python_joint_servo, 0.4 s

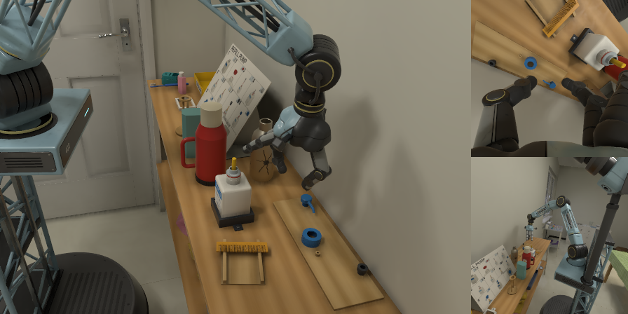R joints 40 36 27 94 -8 56 -143, 721 -209 208, 0 15 -99, -65 75 11, 48, tips 0 -37 176, 30 124 157, 0 35 178, -30 124 157. Torso joints 495. Base. Camera 499 -932 714, 10 84 -53, 100 -9 4
arm.servo_j([0.692, 0.633, 0.467, 1.634, -0.147, 0.975, -2.497])
arm.gripper.move(0.048)
arm.move_thumb(0.000, -0.037, 0.176)
arm.move_index(0.030, 0.124, 0.157)
arm.move_middle(0.000, 0.035, 0.178)
arm.move_ring(-0.030, 0.124, 0.157)
torso.move(0.495)
base.move(0.000, 0.000, 0.000)

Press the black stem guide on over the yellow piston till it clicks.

arm.servo_j([0.687, 0.805, 0.419, 1.430, -0.112, 0.933, -2.402])
arm.move_index(0.030, 0.124, 0.158)
arm.move_ring(-0.030, 0.124, 0.158)
